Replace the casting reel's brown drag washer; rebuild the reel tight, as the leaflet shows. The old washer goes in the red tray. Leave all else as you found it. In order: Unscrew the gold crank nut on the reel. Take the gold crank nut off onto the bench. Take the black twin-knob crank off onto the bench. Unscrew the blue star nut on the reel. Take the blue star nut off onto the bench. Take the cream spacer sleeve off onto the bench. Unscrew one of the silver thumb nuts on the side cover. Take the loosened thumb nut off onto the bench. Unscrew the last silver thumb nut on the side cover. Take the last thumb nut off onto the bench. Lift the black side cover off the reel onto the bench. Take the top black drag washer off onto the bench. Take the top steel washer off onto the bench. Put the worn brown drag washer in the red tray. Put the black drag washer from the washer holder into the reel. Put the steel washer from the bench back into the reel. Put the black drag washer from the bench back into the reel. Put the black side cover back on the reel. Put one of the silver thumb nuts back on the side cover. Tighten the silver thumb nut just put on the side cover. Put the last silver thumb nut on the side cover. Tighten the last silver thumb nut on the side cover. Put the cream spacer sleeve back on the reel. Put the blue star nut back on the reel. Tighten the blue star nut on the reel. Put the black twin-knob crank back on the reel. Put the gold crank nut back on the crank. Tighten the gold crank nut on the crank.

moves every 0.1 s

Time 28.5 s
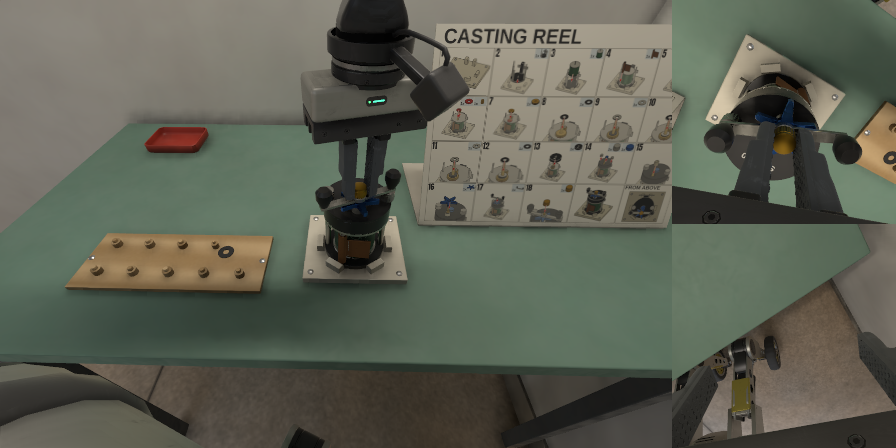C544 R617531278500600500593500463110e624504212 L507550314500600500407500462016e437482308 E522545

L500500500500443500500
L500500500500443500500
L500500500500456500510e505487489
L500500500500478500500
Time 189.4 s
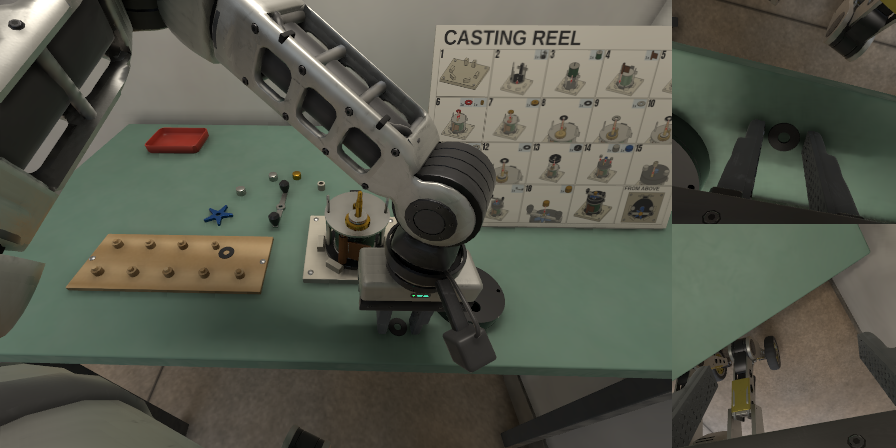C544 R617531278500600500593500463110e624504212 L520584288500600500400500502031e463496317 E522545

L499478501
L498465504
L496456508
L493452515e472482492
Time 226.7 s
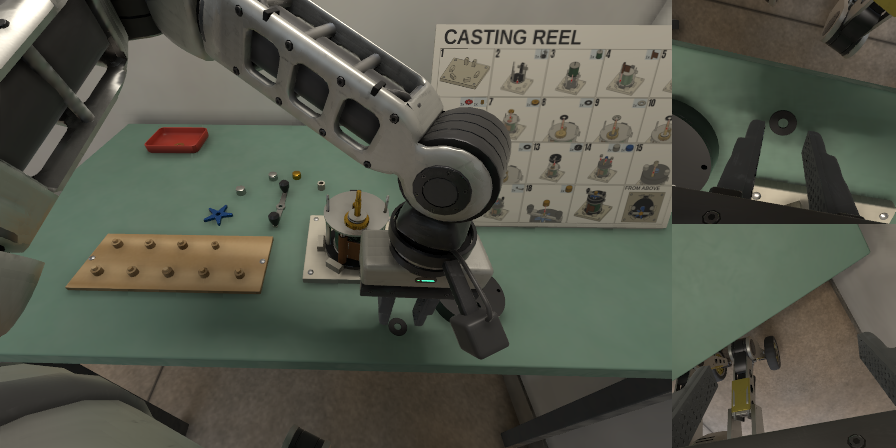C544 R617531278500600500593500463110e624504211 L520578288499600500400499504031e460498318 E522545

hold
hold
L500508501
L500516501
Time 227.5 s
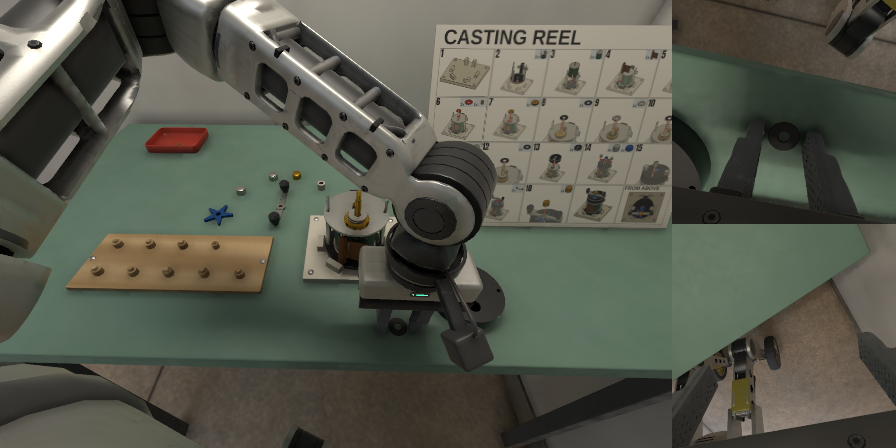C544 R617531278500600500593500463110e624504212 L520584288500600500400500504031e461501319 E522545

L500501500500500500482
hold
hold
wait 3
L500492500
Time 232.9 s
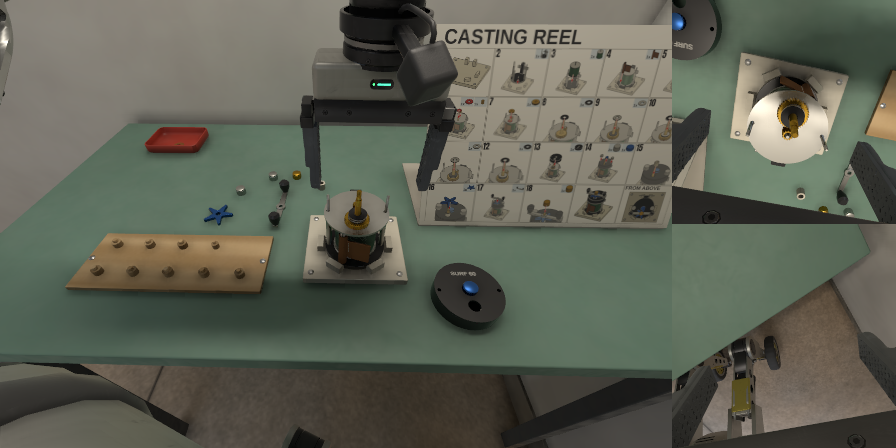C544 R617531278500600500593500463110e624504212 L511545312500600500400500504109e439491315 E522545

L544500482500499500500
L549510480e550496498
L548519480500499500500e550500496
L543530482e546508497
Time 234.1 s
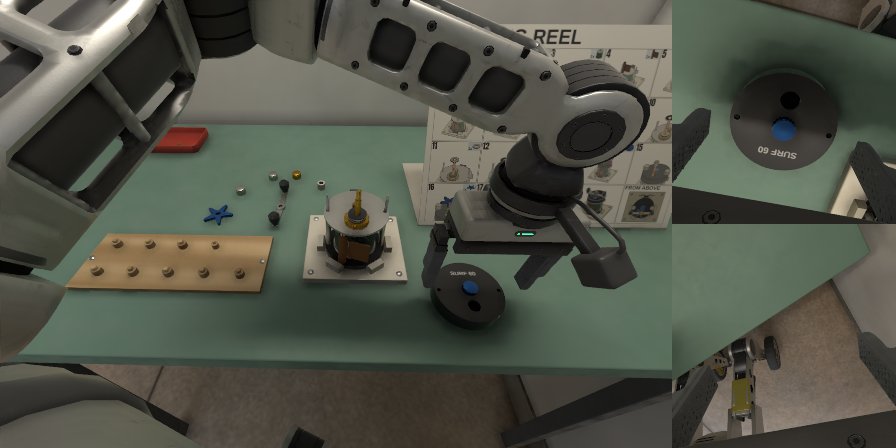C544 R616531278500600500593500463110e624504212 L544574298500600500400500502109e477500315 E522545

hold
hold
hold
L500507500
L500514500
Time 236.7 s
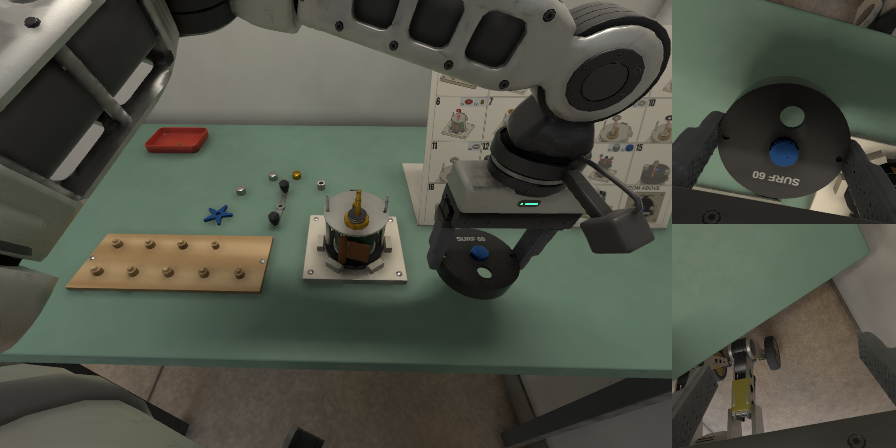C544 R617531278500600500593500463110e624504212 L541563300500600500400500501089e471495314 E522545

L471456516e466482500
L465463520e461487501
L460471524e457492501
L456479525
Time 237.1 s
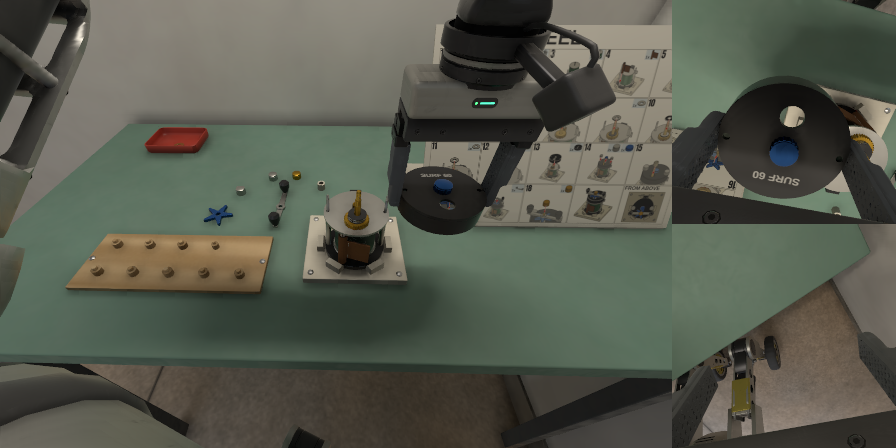C544 R617531278500600500593500463110e624504212 L529547307501600500400501501089e454489315 E522545

L456488525
L459496524500501501500
L470504517
L483509510
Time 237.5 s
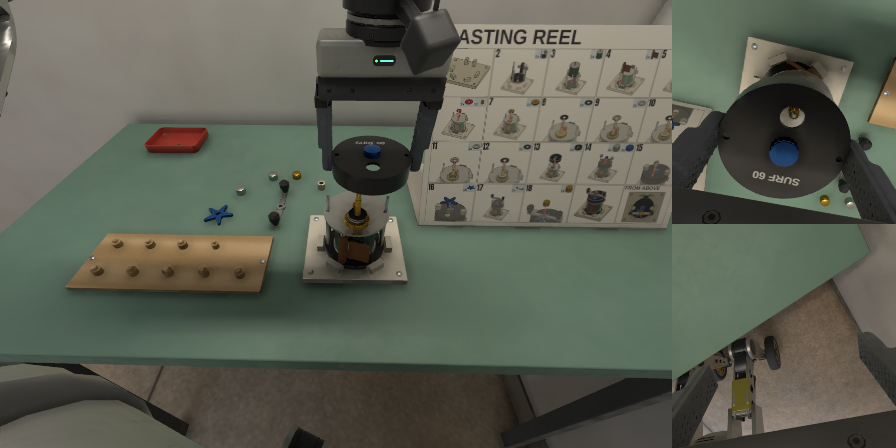C544 R617531278500600500593500463110e624504211 L509544318500600500400500502089e437492315 E522545

L493507504
L498502501
hold
hold
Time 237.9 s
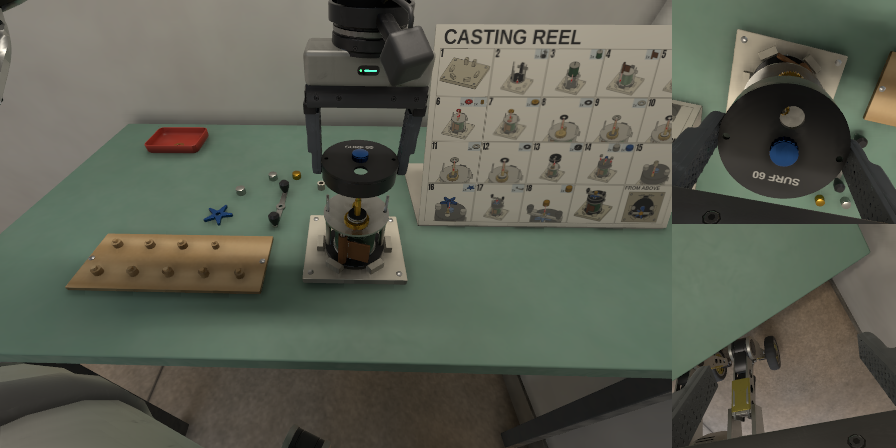C544 R617531278500600500593500463110e624504212 L507545320500600500400500502089e436493315 E522545

L501506500
L501512500
L500515500e499503501
L500514500
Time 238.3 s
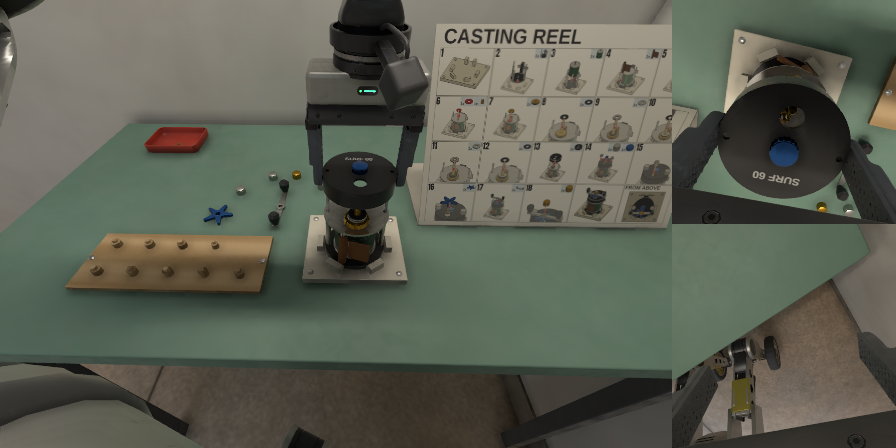C544 R617531278500600500593500463110e624504212 L508550320500600500400500502089e436494316 E522545

L500514500
L500514500
L500514500
L500514500
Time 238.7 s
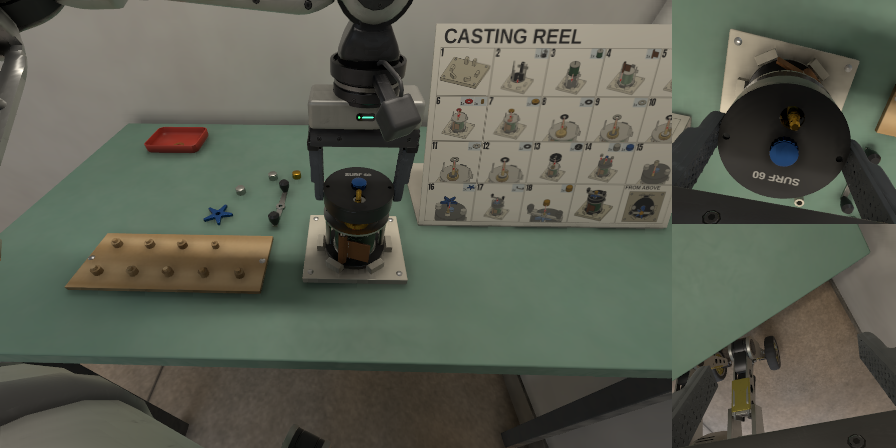C544 R617531278500600500593500463110e624504212 L508557320500600500400500502089e436496317 E522545

L500511500
L500507500
L500506500
L500506500
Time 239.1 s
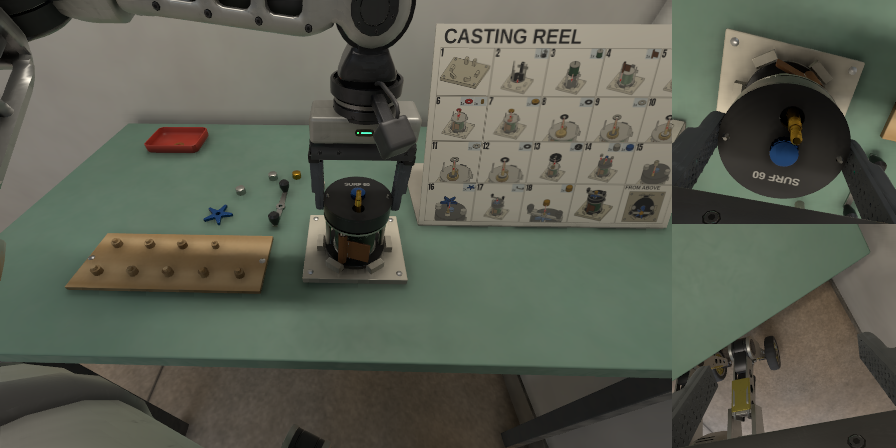C544 R617531278500600500593500463110e624504212 L508560320500600500400500502089e436498318 E522545

hold
hold
L500501500500500500515
hold
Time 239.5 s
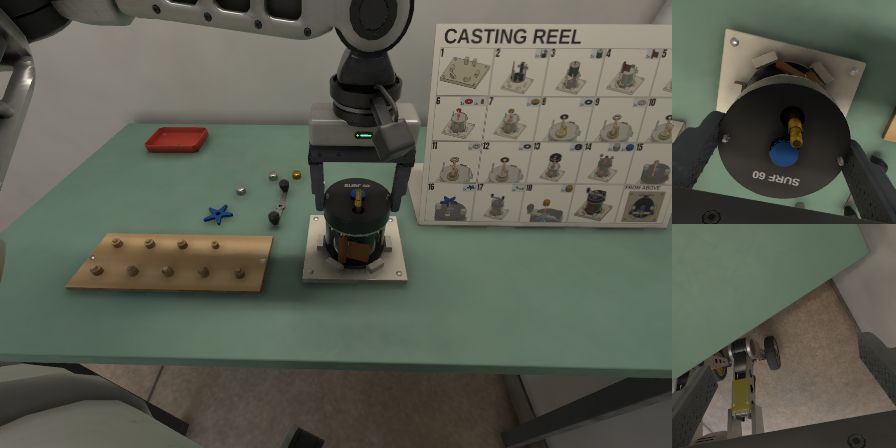C544 R617531278500600500593500463110e624504212 L508561320500600500400500502102e436499318 E522545

hold
hold
L500500500
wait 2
L500489500
L499477501
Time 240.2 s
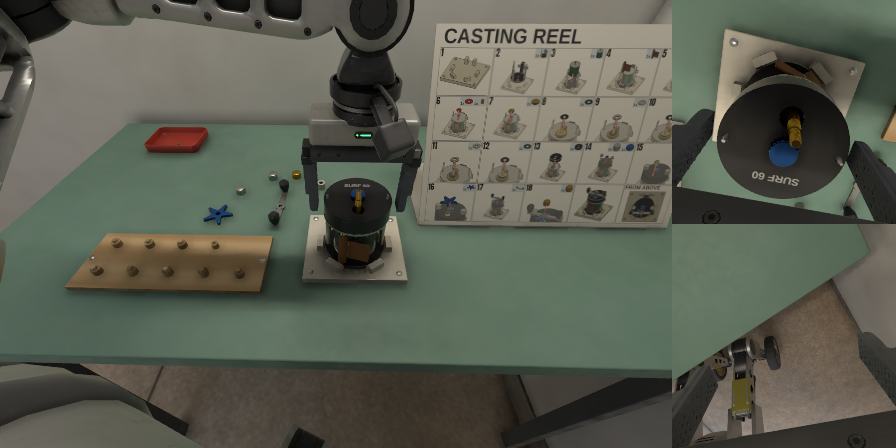C544 R617531278500600500593500463110e624504211 L508559320500600500400500502104e436498318 E522545

L496470505500498500500e494486493
L490468512500496500460
L480471524500492500460
L471478536500488500460
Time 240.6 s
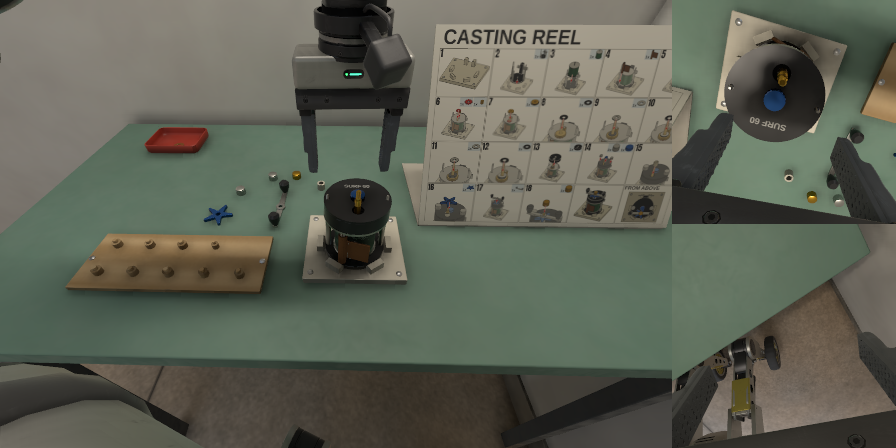C544 R616531278500600500593500463110e624504212 L503546325500600500400500496064e431494315 E522545

L465486543500486500462
L463495544500486500500
L463503545500485501500e484507497
L463510545500485501500e487508498
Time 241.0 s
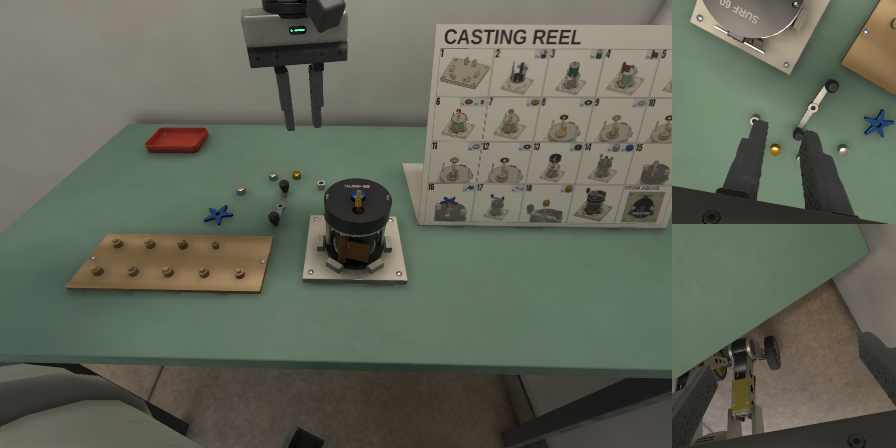C544 R617531278500600500593500463110e624504212 L487543345500600500403500474026e423497313 E522545

L464517543500486500500e489511500
L466525541501486500500
L471534536501486500500
L477542529500486501500
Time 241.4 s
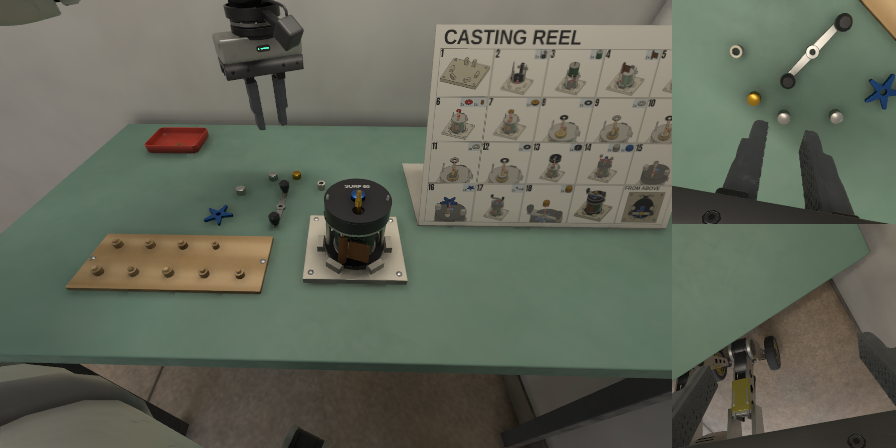C544 R617531278500600500593500463110e624504212 L472554362501600500411500454026e419503314 E522545

L485548519500488501500
L492548509501490500500
L497538503e498511502
L500525501
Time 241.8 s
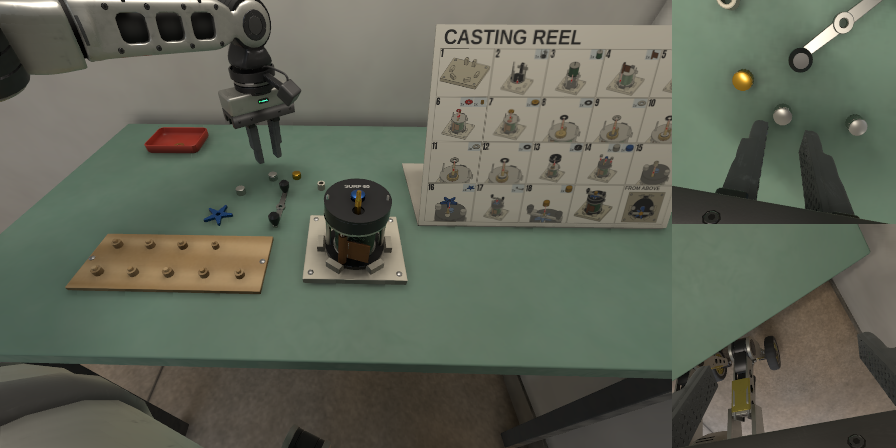C544 R617531278500600500593500463110e624504211 L468573368500600500419500441026e418511316 E522545

L501512500
hold
hold
hold
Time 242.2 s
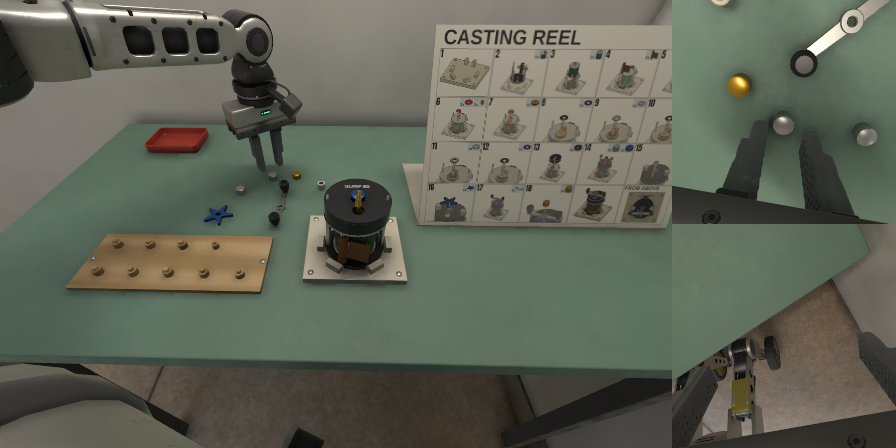C544 R617531278500600500593500463110e624504212 L468576368500600500419500441026e418512316 E522545

L500509500
L500518500
L500518500
L500512500
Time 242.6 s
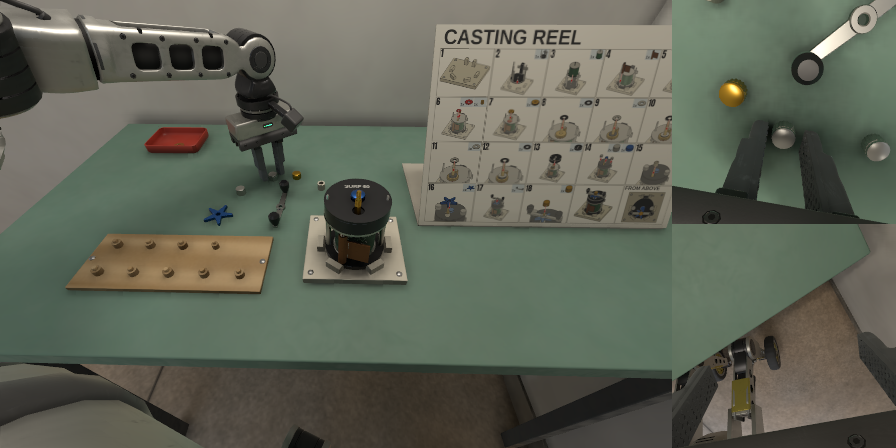C544 R617531278500600500593500463110e624504211 L468583368500600500419500442026e418514317 E522545

hold
hold
L500500500500499500474
hold
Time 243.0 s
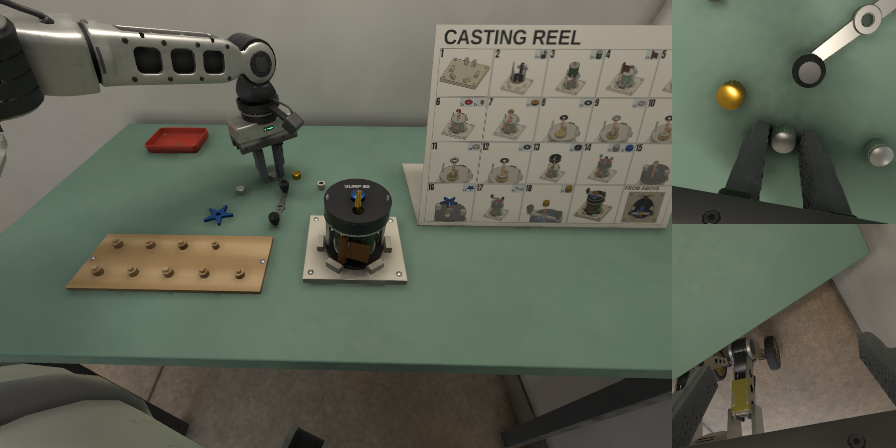C544 R617531278500600500593500463110e624504212 L468583368500600500419500441016e418515317 E522545

hold
hold
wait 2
L501490498
L503480496
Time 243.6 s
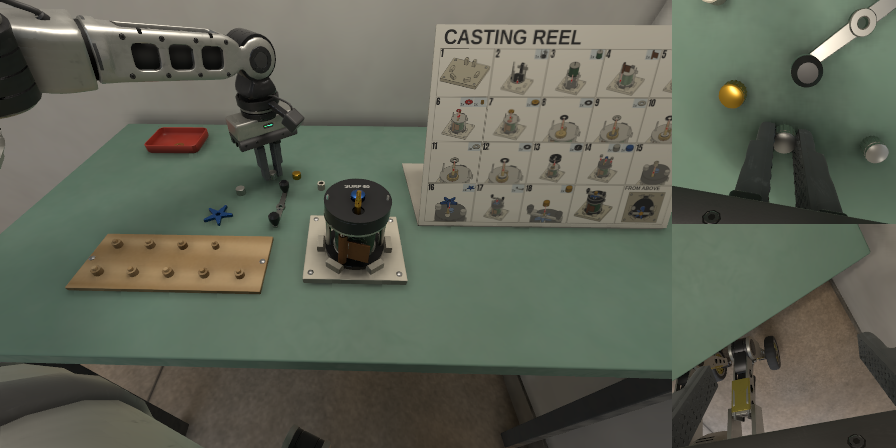C544 R617531278500600500593500463110e624504211 L468580367500600500419500441016e418514316 E522545

L509471487500494500500
L515466476500488500500e496483494
L521465467500485500500e497480493
L524468461499484500500e500480494
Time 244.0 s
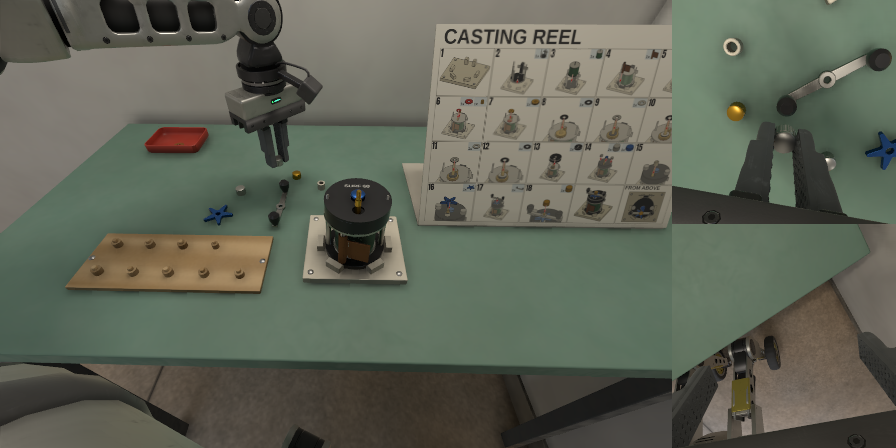C544 R617531278500600500593500463110e624504212 L475566356500600500431500427016e417507314 E522545

L526472457499484500500
L527475456500484500500
L528478456500484500500
L529480455499484500500
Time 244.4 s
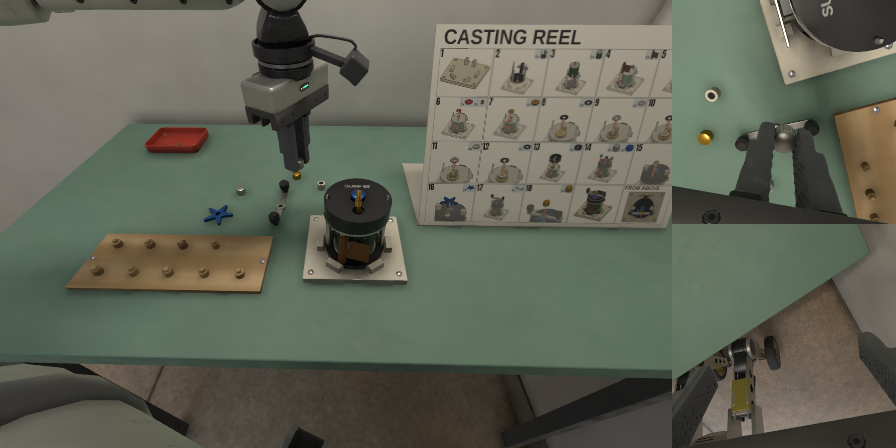C544 R617531278500600500593500463110e624504212 L487555336500600501451501413016e419500312 E522545

L527484456499484500500
L524489460499485500500e516482498
L519496471499489499500
L512502482500493499500
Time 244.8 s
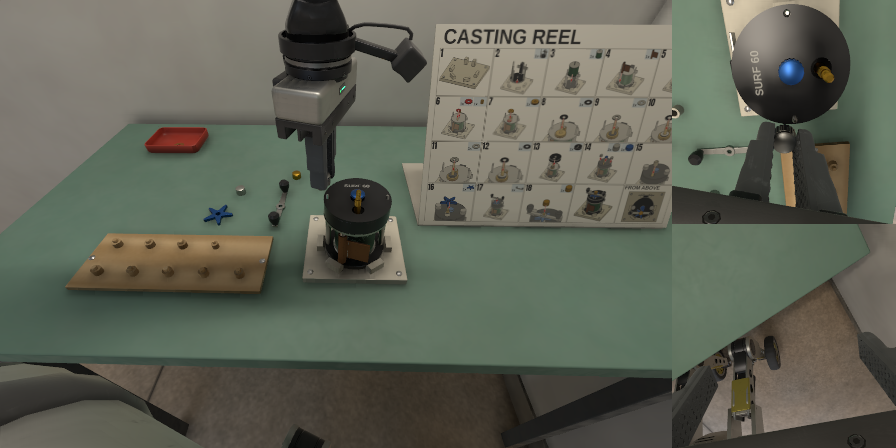C544 R616531278500600500593500463110e624504212 L497552321500600500468500405016e425493312 E522545

L505503492
L502501498500499500500
hold
hold
hold
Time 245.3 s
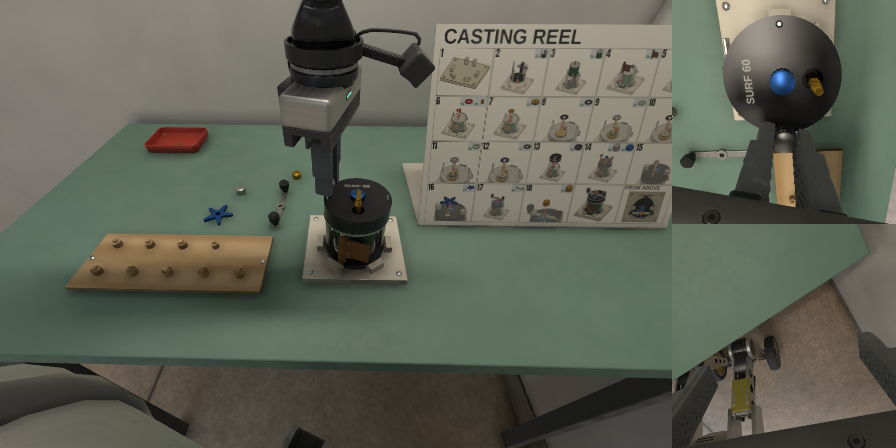C544 R617531278500600500593500463110e624504212 L498552320500600500470500405016e426492312 E522545

L500504500
L500507500
L500507500
L500505500
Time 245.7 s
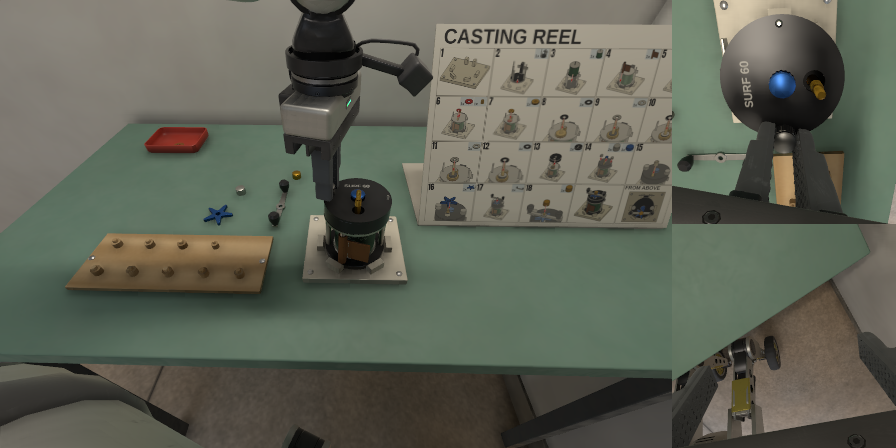C544 R617531278500600500593500463110e624504212 L498554320500600500470500405016e426493313 E522545

L500503500
hold
hold
L500501500500524500500
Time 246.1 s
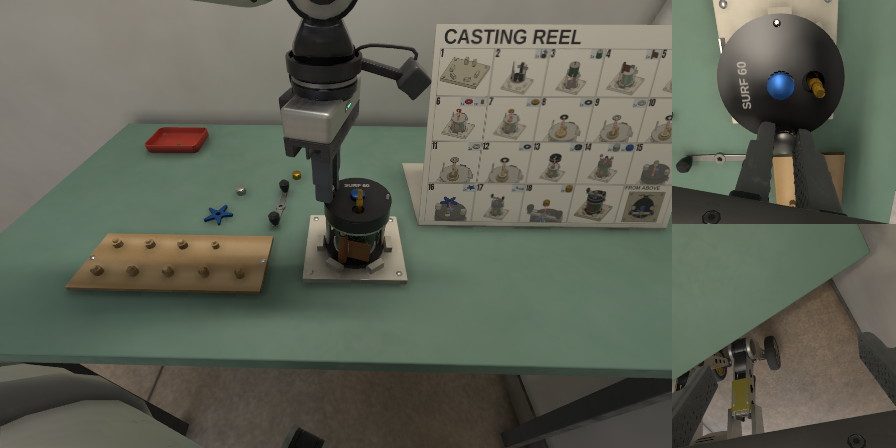C544 R617531278500600500593500463110e624504212 L498555320500600500470500405016e426493313 E522545

L500501500499548500500
L501501500500557500500e500508504
L501501500500558500500
L501501500500558500500
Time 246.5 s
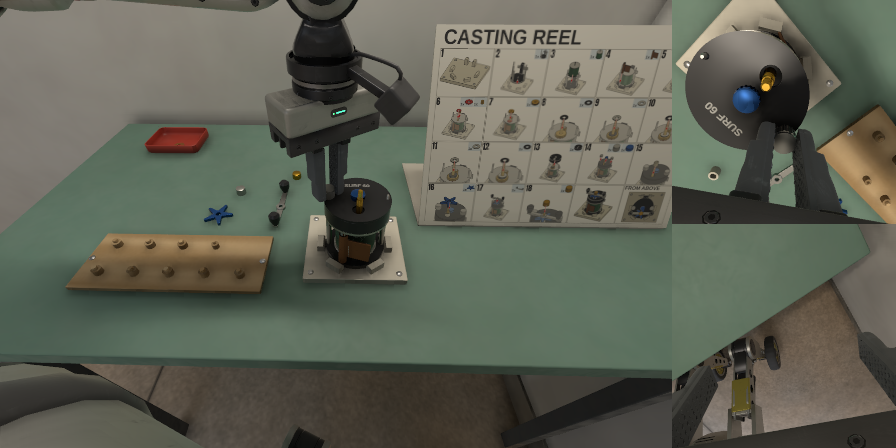C544 R617531278500600500593500463110e624504212 L498555320500600500411500454016e426497315 E522545

L500501500500558500500e500509504
L500501500500558500500
L500501500500558500500
L501501500500558500500e501508503
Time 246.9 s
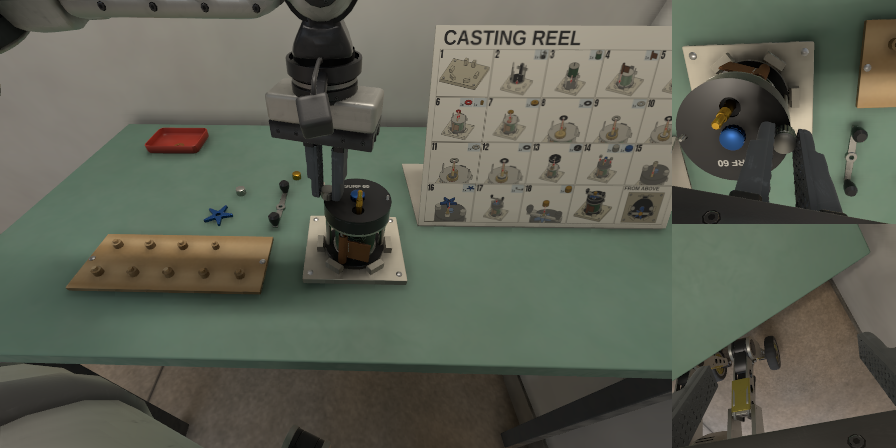C544 R617531278500600500593500463110e624504211 L498555320500600500408500539016e426502316 E522545

L501501500500557500500
L500501500500557500500
L500501500500558500500e500507502
L500501500500558500500
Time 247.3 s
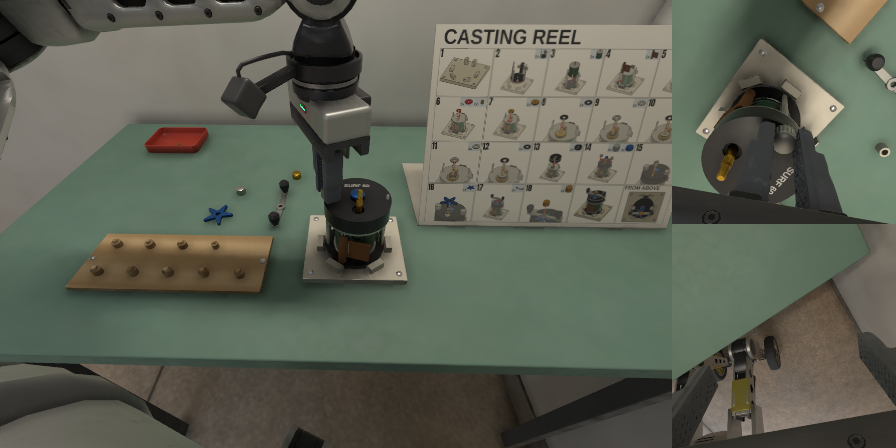C544 R617531278500600500593500463110e624504212 L498555320500600500470500595016e426505317 E522545

L500501500500557500500
L500501500500557500500e501506502
L500501500500558500500
L500501500500558500500
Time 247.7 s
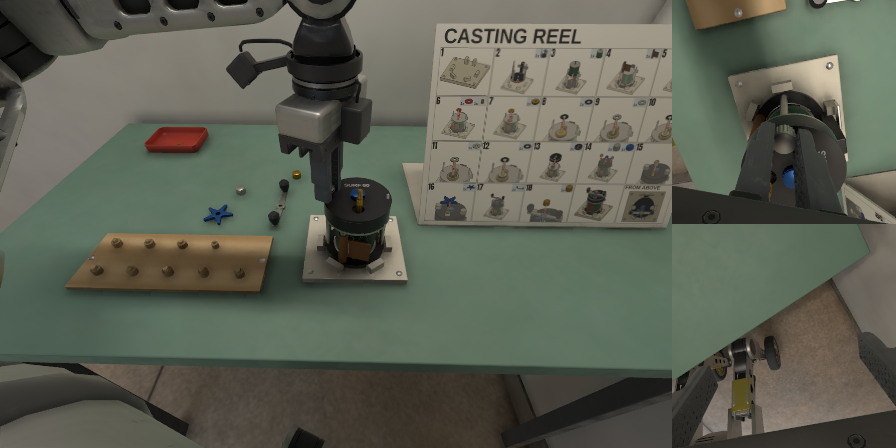C544 R617531278500600500593500463110e624504212 L498555320500600500544500590016e426508318 E522545

L500501500500557500500e500506502
L500501500500557500500
L500501500500558500500
L500501500500558500500e499505501
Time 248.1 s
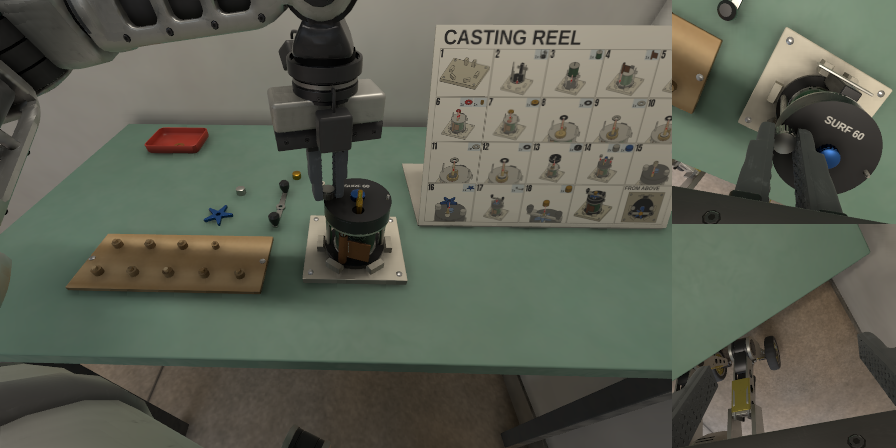C544 R616531278500600500593500463110e624504212 L498555320500600500599500514016e426511319 E522545

L500501500500558500500
L500501500500558500500
L500501500500558500500
L500501500500557500500e500505501
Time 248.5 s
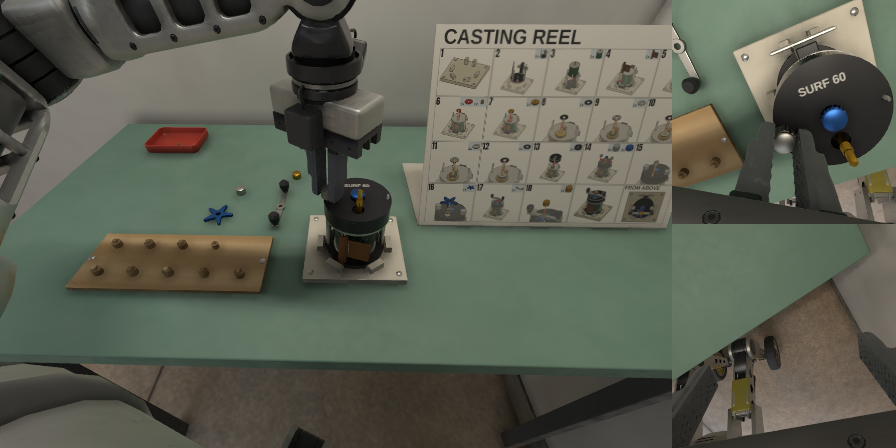C544 R617531278500600500593500463110e624504212 L498555320500600500574500433016e427514320 E522545

L500501500500553500510
L500501500500534500500
hold
hold
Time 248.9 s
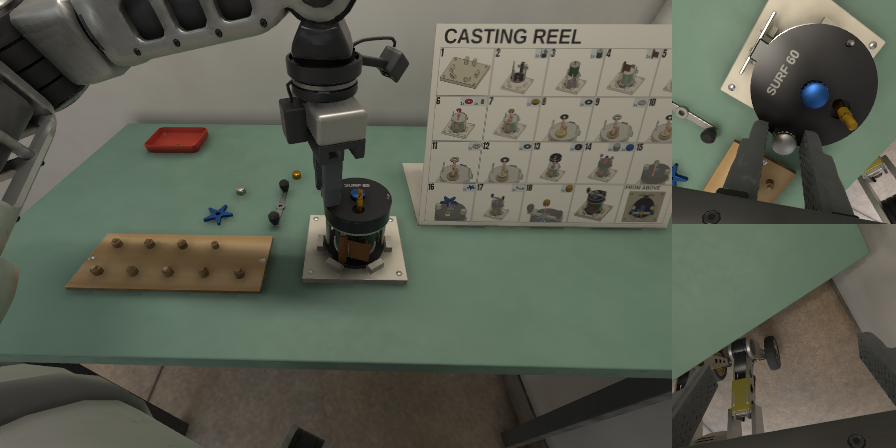C544 R617531278500600500593500463110e624504212 L498555320500600500531500405026e427515320 E522545

L500499500500496500500
L500500500500476500500
L500500500500454500500e499495499
L500500500500443500500
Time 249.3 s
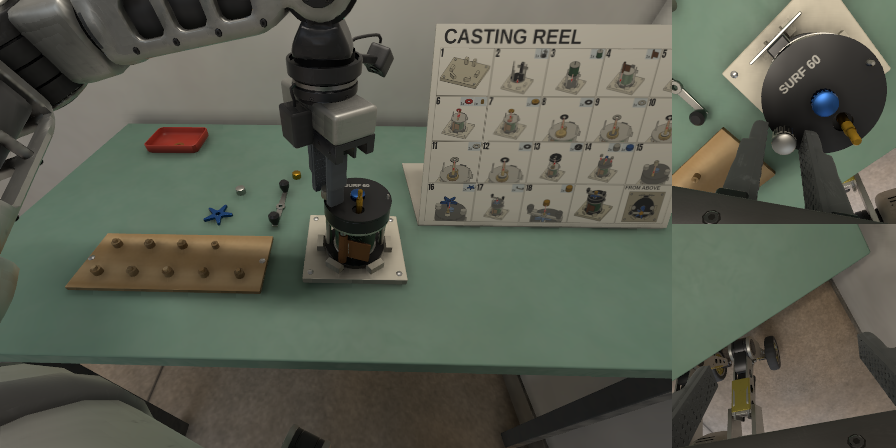C544 R616531278500600500593500463110e624504212 L498555320500600500562500422026e427514320 E522545

L500500500500442500500e498492498
L500500500500442500500
L500499500500442500500
L500500500500442500500e499493498
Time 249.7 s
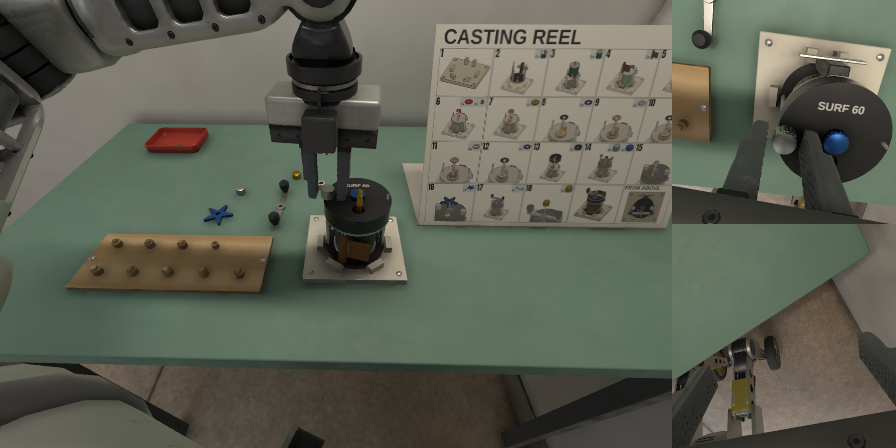C544 R617531278500600500593500463110e624504212 L498555320500600500600500498026e426512319 E522545

L500500500500441500500
L501500500500441500500
L501500500500442500500e500492498
L500500500500442500500
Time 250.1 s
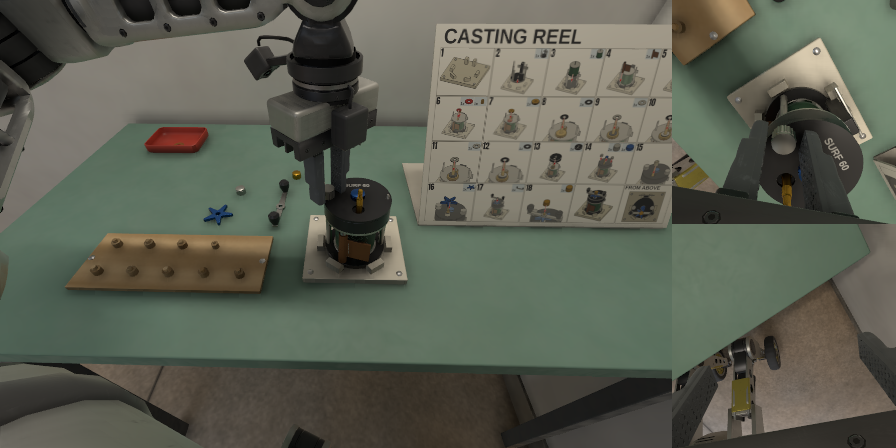C544 R617531278500600500593500463110e624504212 L498555320500600500565500576026e426508318 E522545

L500500500500442500500
L500500500500442500500e500492498
L500500500500442500500
L500500500500442500500
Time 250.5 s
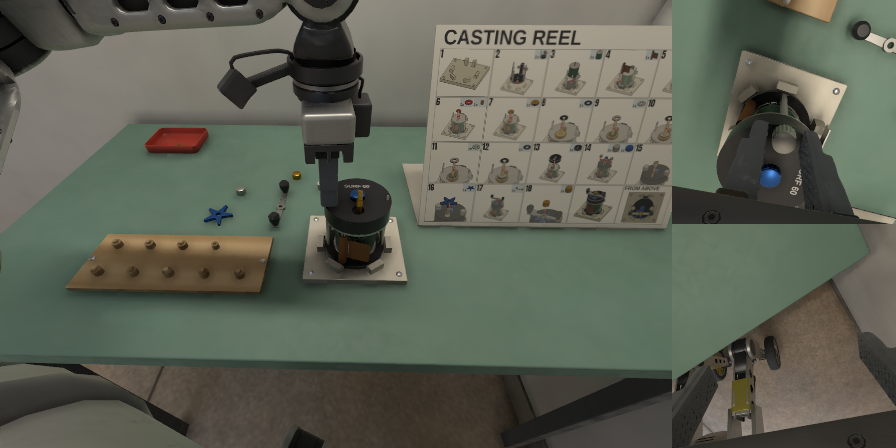C544 R616531278500600500593500463110e624504212 L498556320500600500483500598026e426506318 E522545

L500500500500442500500e500492497
L500500500500442500500
L500499500500442500500
L500499500500442500500e499490496
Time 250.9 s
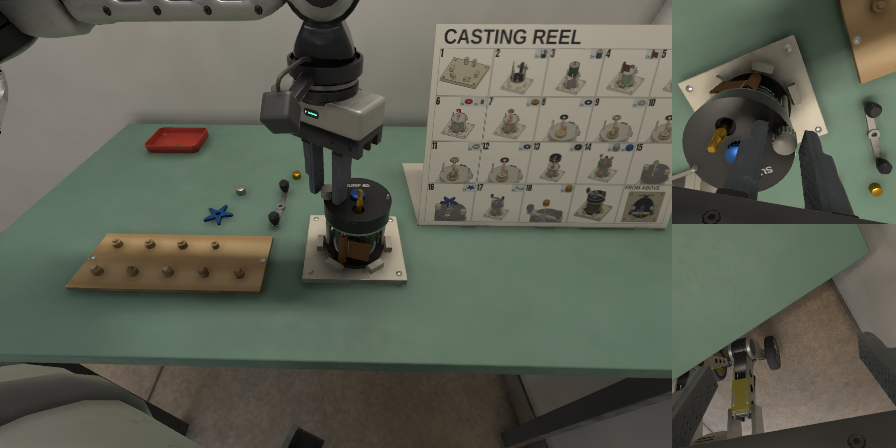C544 R617531278500600500593500463110e624504212 L498555320500600500413500550026e426502317 E522545

L500500500500442500500
L500500500500442500500
L500500501500441500500e499492497
L500500501500441500500
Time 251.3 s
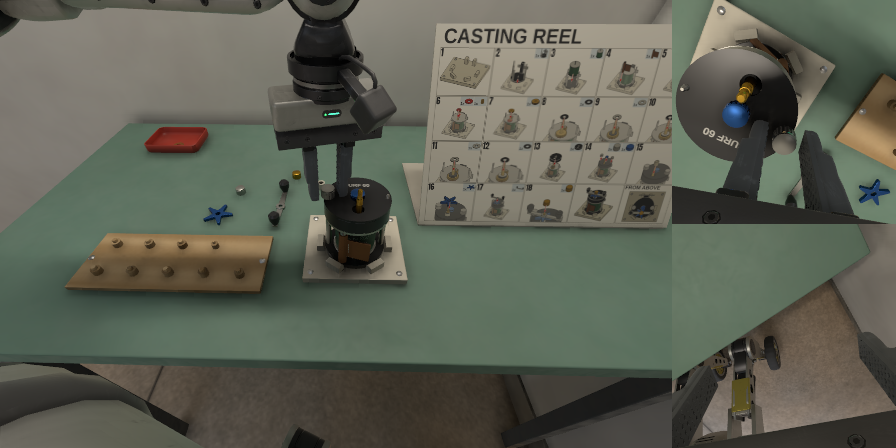C544 R616531278500600500593500463110e624504212 L498555320500600500407500464026e426498315 E522545

L500500500500442500500e500489495
L500500499500442500500
L500499499500446500500
L500500500501467500500
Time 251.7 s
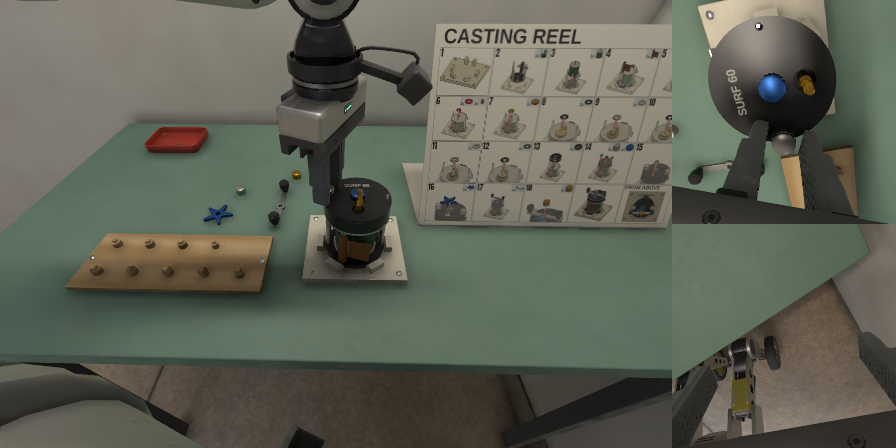C544 R617531278500600500593500463110e624504212 L498555320500600500466500406026e426494313 E522545

L499500500500488500500
hold
hold
L500500500500501500474
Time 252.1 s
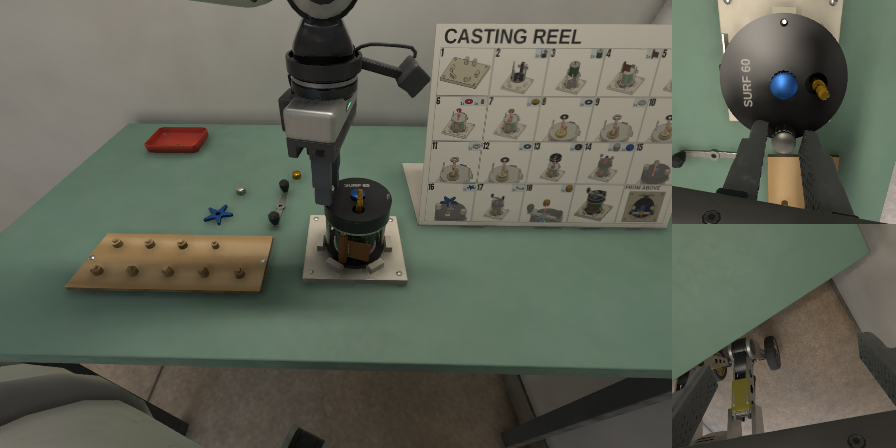C544 R617531278500600500593500463110e624504212 L498555320500600500476500403026e426494313 E522545

hold
hold
hold
L500500500500503500500
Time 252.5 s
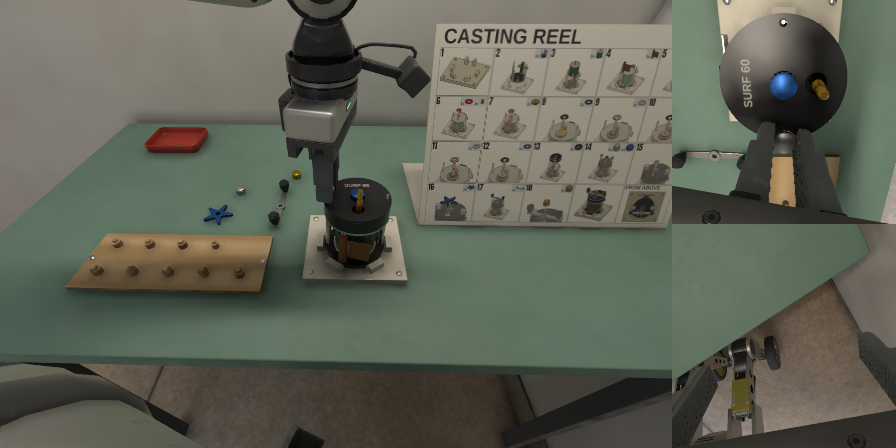C544 R617531278500600500593500463110e624504212 L498555320500600500475500403016e426494313 E522545

L500500500500522500500e500501501
L500500500500543500500
L500500500500553500500
L500500500500554500500e499508503
